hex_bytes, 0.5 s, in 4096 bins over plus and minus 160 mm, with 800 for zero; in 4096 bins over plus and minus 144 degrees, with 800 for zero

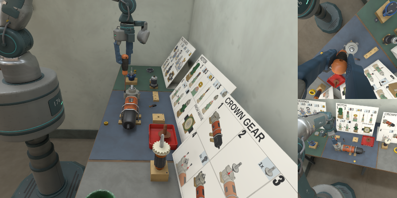R -94 274 875, -1 100 -3, 84 2 53, 31. Base. Camera 513, 2 48 88, 100 -4 0

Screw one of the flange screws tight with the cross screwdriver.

73F7D8806812807B47C25800800800
